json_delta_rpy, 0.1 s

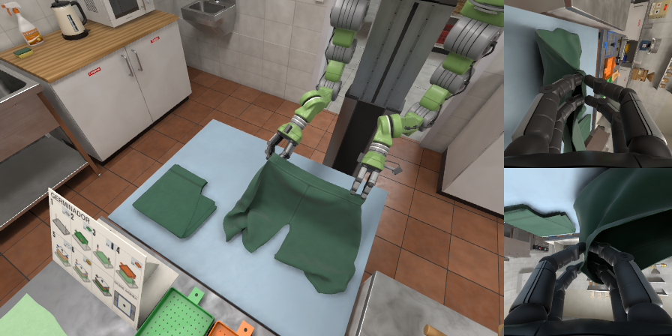R 562 -234 1049, 79 -19 -58, 24 97 0, 0, tips 18 -8 148, 18 6 148, -18 5 148, -18 -9 148. L 560 89 1055, 83 0 -56, 56 0 83, 0, tips 18 1 142, 18 -9 147, -18 -9 147, -18 2 142. Base. Camera 1151 22 1764, -55 -32 -77, -51 86 1

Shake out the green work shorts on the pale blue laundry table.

{"right": {"position": {"x": -10.6, "y": -0.1, "z": -9.5}, "rotation": {"roll": 0.3, "pitch": 0.7, "yaw": 0.0}}, "left": {"position": {"x": -10.1, "y": -0.1, "z": -9.5}, "rotation": {"roll": 0.0, "pitch": 0.6, "yaw": 0.0}}}
